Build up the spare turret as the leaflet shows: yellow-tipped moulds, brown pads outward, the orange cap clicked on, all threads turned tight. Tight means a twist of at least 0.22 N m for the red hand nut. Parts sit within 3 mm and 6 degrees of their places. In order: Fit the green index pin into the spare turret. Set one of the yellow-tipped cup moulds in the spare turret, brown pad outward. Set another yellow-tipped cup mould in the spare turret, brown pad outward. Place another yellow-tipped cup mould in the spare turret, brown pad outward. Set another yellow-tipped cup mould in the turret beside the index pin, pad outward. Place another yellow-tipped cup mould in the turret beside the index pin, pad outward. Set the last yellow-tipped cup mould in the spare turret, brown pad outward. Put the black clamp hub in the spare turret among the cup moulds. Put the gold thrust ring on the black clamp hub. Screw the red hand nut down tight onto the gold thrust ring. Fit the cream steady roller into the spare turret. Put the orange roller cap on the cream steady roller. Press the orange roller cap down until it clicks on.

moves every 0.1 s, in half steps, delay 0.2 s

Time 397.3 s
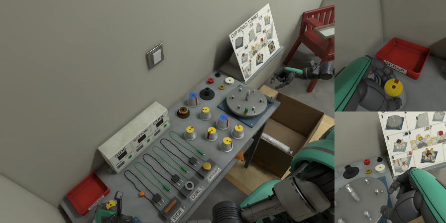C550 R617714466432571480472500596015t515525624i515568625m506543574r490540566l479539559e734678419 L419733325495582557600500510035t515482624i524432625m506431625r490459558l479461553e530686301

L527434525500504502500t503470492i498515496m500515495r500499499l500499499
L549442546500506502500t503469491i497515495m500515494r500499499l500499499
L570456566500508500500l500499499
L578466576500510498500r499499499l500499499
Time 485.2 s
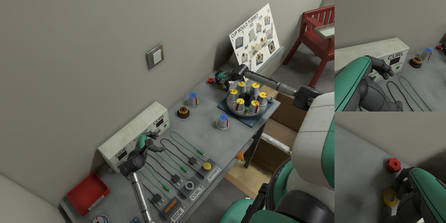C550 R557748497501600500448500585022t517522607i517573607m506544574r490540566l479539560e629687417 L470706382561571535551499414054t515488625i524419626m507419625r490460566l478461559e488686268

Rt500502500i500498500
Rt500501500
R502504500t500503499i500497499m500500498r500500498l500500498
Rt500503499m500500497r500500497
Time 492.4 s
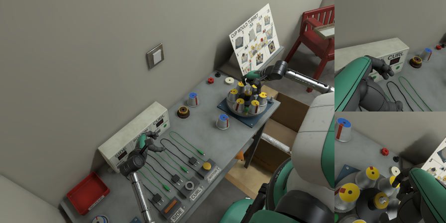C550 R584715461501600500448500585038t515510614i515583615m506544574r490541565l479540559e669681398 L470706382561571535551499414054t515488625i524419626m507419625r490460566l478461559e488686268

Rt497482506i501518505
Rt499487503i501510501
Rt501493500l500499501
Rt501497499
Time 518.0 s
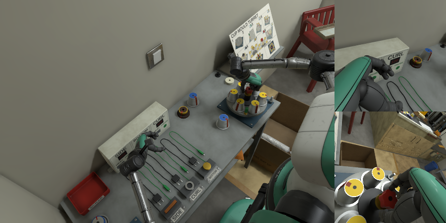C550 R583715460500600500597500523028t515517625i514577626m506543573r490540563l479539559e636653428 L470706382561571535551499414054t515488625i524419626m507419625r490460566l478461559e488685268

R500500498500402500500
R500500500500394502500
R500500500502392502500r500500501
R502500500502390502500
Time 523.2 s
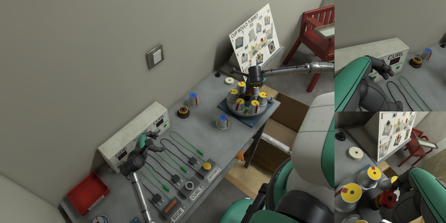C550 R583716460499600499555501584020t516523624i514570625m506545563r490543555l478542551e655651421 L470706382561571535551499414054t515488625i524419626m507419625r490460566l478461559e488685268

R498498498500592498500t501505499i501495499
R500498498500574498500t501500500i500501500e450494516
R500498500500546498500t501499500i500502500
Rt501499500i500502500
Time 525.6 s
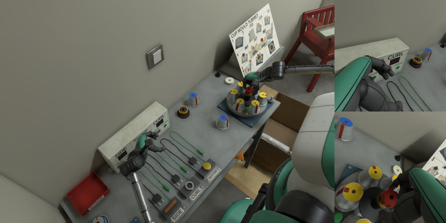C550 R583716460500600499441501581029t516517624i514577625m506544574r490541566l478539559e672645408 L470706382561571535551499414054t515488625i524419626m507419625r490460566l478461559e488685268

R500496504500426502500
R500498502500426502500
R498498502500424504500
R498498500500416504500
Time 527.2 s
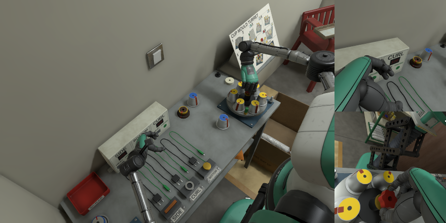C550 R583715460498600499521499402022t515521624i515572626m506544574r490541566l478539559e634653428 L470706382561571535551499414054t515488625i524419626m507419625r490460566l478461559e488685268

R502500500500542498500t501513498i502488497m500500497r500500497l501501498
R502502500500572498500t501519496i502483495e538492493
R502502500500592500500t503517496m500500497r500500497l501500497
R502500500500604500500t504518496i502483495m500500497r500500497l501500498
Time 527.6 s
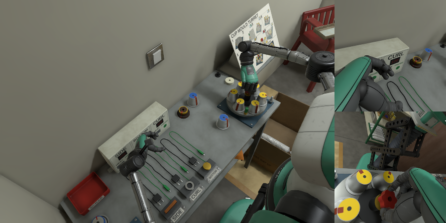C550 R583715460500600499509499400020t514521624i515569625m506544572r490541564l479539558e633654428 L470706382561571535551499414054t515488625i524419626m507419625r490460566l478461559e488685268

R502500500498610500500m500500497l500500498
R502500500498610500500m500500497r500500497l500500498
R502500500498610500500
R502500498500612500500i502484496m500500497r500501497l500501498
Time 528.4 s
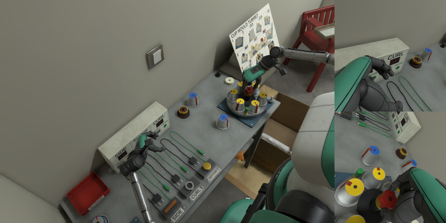C550 R583716461500600499401500488019t514522624i515569625m507544565r490541558l478541553e665646414 L470706382561571535551499414054t515488625i524419626m507419625r490460566l478461559e488685268

R502502496500580500500m500501499r500501499l500501499
R502502496500576500500
R502502496500574498500
R502502496500576498500
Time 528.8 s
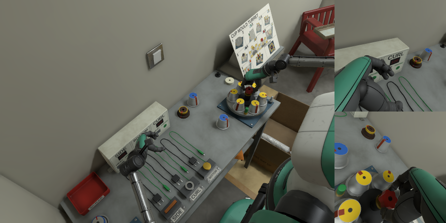C550 R583715460499600499411500546019t514523624i515570625m507544563r490542556l478541551e672643407 L470706382561571535551499414054t515488625i524419626m507419625r490460566l478461559e488685268

R502502498500582498500
R500502498500588498500
R500502498500598498500
R500502498500606498500
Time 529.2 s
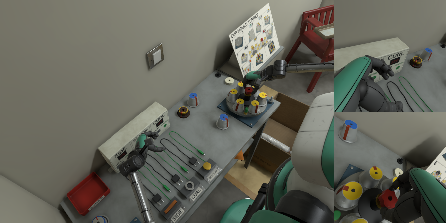C550 R583715460499600498449501586019t515524624i515571625m507545563r490542556l478542551e672642407 L470706382561571535551499414054t515488625i524419626m507419625r490460566l478461559e488685268

R500502498500610498500
R500500500500610498500
R500500500500610498500
R500500500498610498500t502516496i503482495r500501499
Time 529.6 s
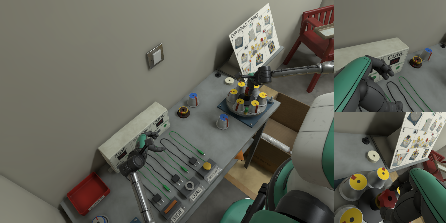C550 R583716460498600499522502598019t516523624i515570625m507545563r490542556l478542551e662647416 L470706382561571535551499414054t515488625i524419626m507419625r490460566l478461559e488685268

R500500498498610496500e413526537
R498500498498604496500t501511498i501488498
R498500500498590498500t500503500i499498500r500499500e437506520
R500500500500570498500t500499500i499501500e456488513
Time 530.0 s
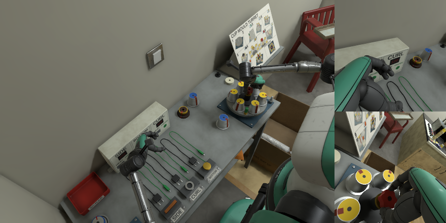C550 R583716460499600499584502553020t516522624i516569625m507545563r490543556l478542551e646654425 L470706382561571535551499414054t515488625i524419626m507419625r490460566l478461559e488685268

R500498500500538498500i500502500
Rt501499500i500502500
Rt501498500i500502500
R502500500500500500500t500495500i500505500m500499503r500499502l500499501
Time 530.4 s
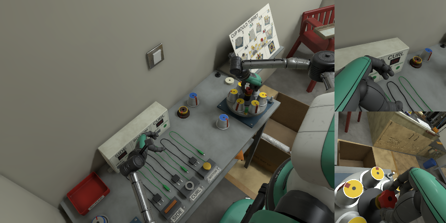C550 R583716460500600499599500515023t515521624i515572626m507545563r490542556l478542551e636653428 L470706382561571535551499414054t515488625i524419626m507419625r490460566l478461559e488686268

Rt500496500m500500506r500499503l500500503
Rt500498500i501503500m500500506r500499507l500499503
R500500500500496500500m500500506r500499506l501498506
R500500498500484500500m500499505
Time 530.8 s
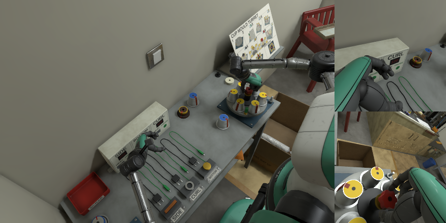C550 R583716460500600499599500515029t515517624i515577626m507544567r490541558l478541553e636653428 L470706382561571535551499414054t515488625i524419626m507419625r490460566l478461559e488685268

R500500498500466500500m500499504r500500502l500500503
R500500498500438502500r500500502l500500502
R500500500502416502500
R502500500502400500500r500500502
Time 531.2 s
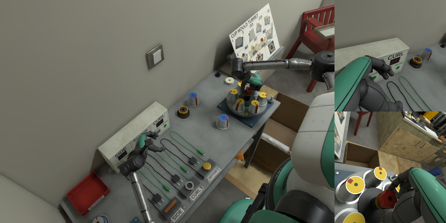C550 R583716460500600499595501532028t515517624i515577626m506543573r490540564l478540558e637653427 L470706382561571535551499414054t515488625i524419626m507419625r490460566l478461559e488686268

R502500500502394500500
R500498498500392502500
R500498498500392502500
R500498500502390502500
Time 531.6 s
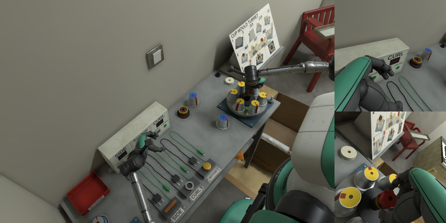C550 R583716460500600499549501587028t515517624i515577626m506543574r490540566l478539559e651651423 L470706382561571535551499414054t515488625i524419626m507419625r490460566l478461559e488686268

R500500500502390502500e574482444
R500500500500392502500
R500500500498398502500
R502498502500412502500e525474473
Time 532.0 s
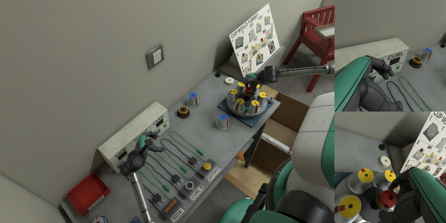C550 R583716460501600499473501596028t515517624i515577626m506543574r490540566l478539559e668646412 L470706382561571535551499414054t515488625i524419626m507419625r490460566l478461559e488685268

R500498502500424504500
R500498502500428504500
R498496502500430504500
R500498502500430502500
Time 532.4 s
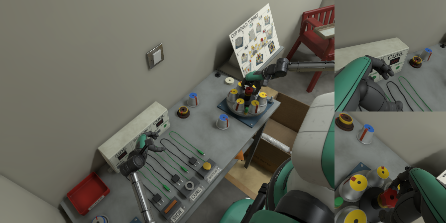C550 R583716460501600499421501562028t515517624i515577626m506543574r490540566l478539559e673642406 L470706382561571535551499414054t515488625i524419626m507419625r490460566l478461559e488686268

R500500502500428502500
R500500500500416502500
R498498498500402502500
R498496500502394502500
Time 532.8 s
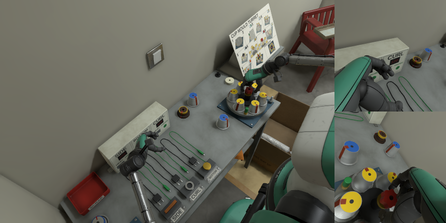C550 R584716460500600499401500515028t515517624i515577626m506543574r490540566l478539559e671644409 L470706382561571535551499414054t515488625i524419626m507419625r490460566l478461559e488685268

R498498500502390502500
R498498500502390500500
R500500500500390500500t500502500i500498500
R500500500500390500500t500505500i500495500
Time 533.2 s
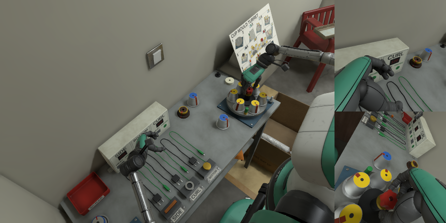C550 R583716460499600500418499443028t515517624i515577626m506543574r490540566l478539559e660648418 L470706382561571535551499414054t515488625i524419626m507419625r490460566l478461559e488685268

R500500500502390498500t500505500e411512533
R500498500502402498500t500505500i500495500
R500498500502418498500t500499500i500495500
R500500500502448498500i499495500
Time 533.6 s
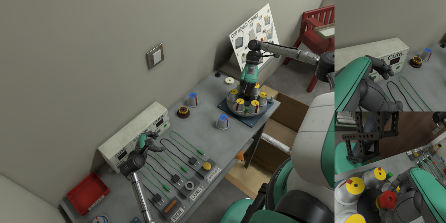C550 R583716460498600499482499402023t515520625i515573626m507543574r490540566l478539559e642653426 L470706382561571535551499414054t515488625i524419626m507419625r490460566l478461559e488686268

R500500500502480498500t499506499i500495499
R502500500502518498500t500513498i501490497m500500497r500500497l501500498
R502500500500550498500t501514497i502487496
R502500500500576498500t501508499i501493499m500500497l501501497
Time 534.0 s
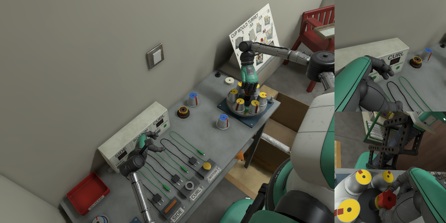C550 R583716460499600499511499401021t515520624i515570626m507543574r490540566l478539559e634653428 L470706382561571535551499414054t515488625i524419626m507419625r490460566l478461559e488686268

R502500500500594500500i501493499m500500497r500500497
R502500500498604500500t502510498i501491498m500500497l500500498
R502500498498606500500t503512498i501489497m500500497r500500497l500500498
R502500498498606500500t503513498i501487497m500500497r500500497l500500498
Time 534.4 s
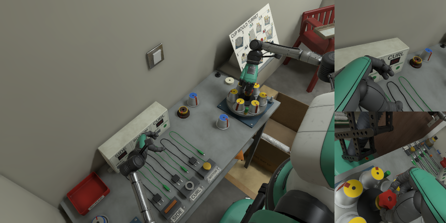C550 R583716460500600500455500410020t514521624i515570625m507543569r491540562l479540556e643653426 L470706382561571535551499414054t515488625i524419626m507419625r490460566l478461559e488686268

R502500498500606500500t504515497i502486497m500500497l500501498
R502502498500608500500t504517496i502484496m500500497r499501497l500501498
R502502498500606500500l500501498e568474448
R502502496500596500500m500501498l500501498
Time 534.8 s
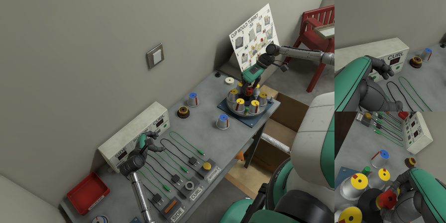C550 R583716461500600499406500466020t514522624i515570625m507543566r491540559l479540553e660648417 L470706382561571535551499414054t515488625i524419626m507419625r490460566l478461559e488686268

R502502496500586500500r500501499
R502502496500578500500
R502502496500574500500
R502502496500572500500t503515497m500501499r500501499
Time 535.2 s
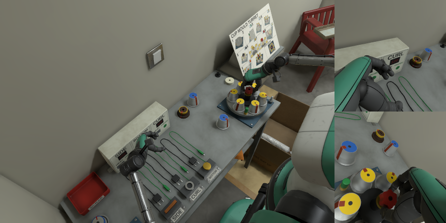C550 R583716461500600499405500532019t515523624i515571625m507544563r490542557l478542551e671643409 L470706382561571535551499414054t515488625i524419626m507419625r490460566l478461559e488685268

R502502496500572500500
R500502496500578498500
R500502498500584498500
R500500498500592500500
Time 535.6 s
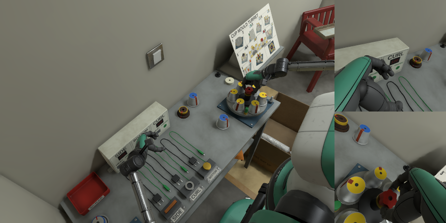C550 R583716460499600499433500575020t515523624i515571625m507545562r490542556l478542551e673641407 L470706382561571535551499414054t515488625i524419626m507419625r490460566l478461559e488685268

R500500498500600500500
R500502498500606498500
R500500498500606498500
R500500498500606498500
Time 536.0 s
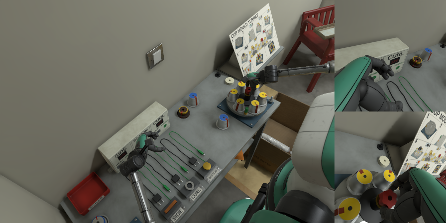C550 R583716460498600499495501600020t516523624i515571625m507545562r490542556l478542551e667644412 L470706382561571535551499414054t515488625i524419626m507419625r490460566l478461559e488685268

R498500500498606496500e415536547
R498500500498606496500
R498500500498606498500i502484496
R500500498500598498500t501507499i501492499e433514522
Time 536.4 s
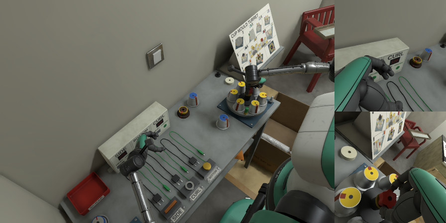C550 R583716460499600499565502576020t516523624i515570625m507545562r490542556l478542551e652652422 L470706382561571535551499414054t515488625i524419626m507419625r490460566l478461559e488685268

R500500498500582498500t501500500i500501500e445494518
R500498500500556498500t500499500e464484511
Rt500499500i500502500
Rt500498500i500502500
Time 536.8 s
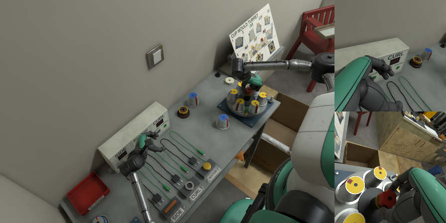C550 R583716460499600500598501521022t516521625i515572625m507545562r490542556l478542551e638655427 L470706382561571535551499414054t515488625i524419626m507419625r490460566l478461559e488686268

Rt501497500i500503500
R500500500500500500500t500496500i500504500m500499505r500498503l500500502
Rm500499506r500498506l500499503
Rm500500506r500498506l501498506
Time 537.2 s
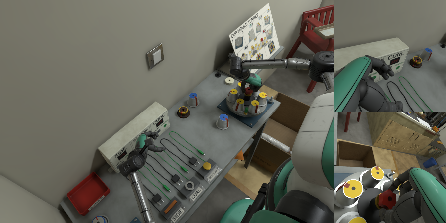C550 R583716460499600500599501515026t516519625i515574625m507545562r490542556l478542551e636653428 L470706382561571535551499414054t515488625i524419626m507419625r490460566l478461559e488685268

R500498500500492500500t499500500m500500506r500500503
R500498500498478500500m500500505r500500502l500500503
R500500500500454500500m500499504r500500502l500500502
R500500500500428500500
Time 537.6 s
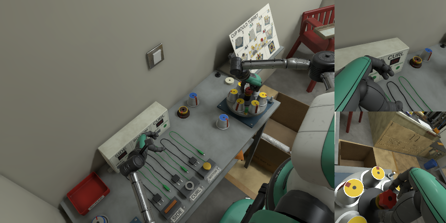C550 R583716460500600500598501519029t515516625i515577625m507544571r490540562l479540557e636653428 L470706382561571535551499414054t515488625i524419626m507419625r490460566l478461559e488685268

R502500500500410500500m500500501r500500502
R502500500500398500500r500500502l500499501
R502500498502392502500
R500498498502392502500
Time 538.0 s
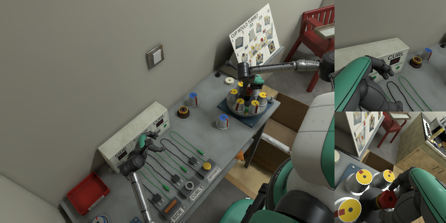C550 R583716460500600499574501567029t515517625i515577625m507544574r490540565l479540558e644652426 L470706382561571535551499414054t515488625i524419626m507419625r490460566l478461559e488685268

R500500498500392502500
R500500500500390502500
R500500500500392502500e572484444
R500498500500394502500
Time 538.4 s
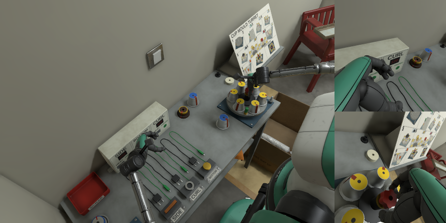C550 R583716460500600499505501600029t515517625i515577625m507544574r490540566l478539559e661648417 L470706382561571535551499414054t515488625i524419626m507419625r490460566l478461559e488685268

R500498500498402504500
R502498502500414504500e517472479
R502500502500424504500
R500500502500428502500
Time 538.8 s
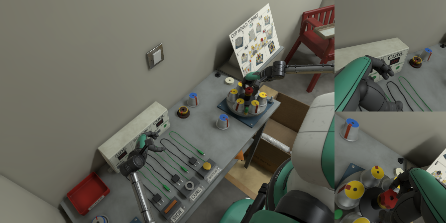C550 R583716460501600499436502577029t515517625i515577625m507544574r490540566l478539559e672645407 L470706382561571535551499414054t515488625i524419626m507419625r490460566l478461559e488686268

R498498504500428502500
R500498502500426502500
R500498500500420502500
R500498500500408502500
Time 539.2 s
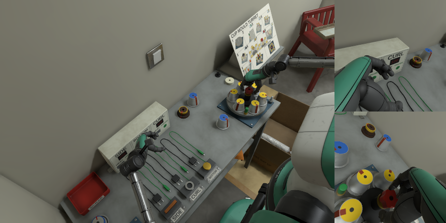C550 R583716460501600499406501534029t515517625i515577625m507544574r490540566l478539559e672643407 L470706382561571535551499414054t515488625i524419626m507419625r490460566l478461559e488686268

R498498500500396502500
R498498500500392502500
R498498500500390502500
R500500500500390500500
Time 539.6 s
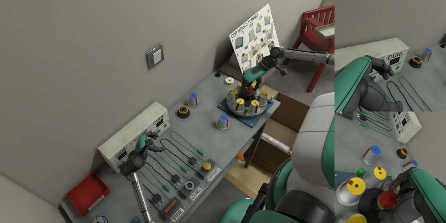C550 R583716460500600499405500468029t515517625i515577625m507544574r490540566l478539559e665647414 L471706382561571535551499414054t515488625i524419626m507419625r490460566l478461559e488686268

R500500498500390500500
R500500498500390500500e407512537
R500500500502390498500t500505500i500495500
R500498502504390498500
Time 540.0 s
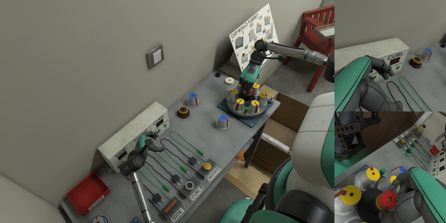C550 R583716460499600499456498410029t515517625i515577625m507544574r490540566l478539559e648652424 L470706382561571535551499414054t515488625i524419626m507419625r490460566l478461559e488686268

R502500500502396498500t500505500i500495500
R502500500502410498500t500500499i500495500e456496509
R502500500502436498500t500499500i500495500
R500500500502468498500t500501500i500499500
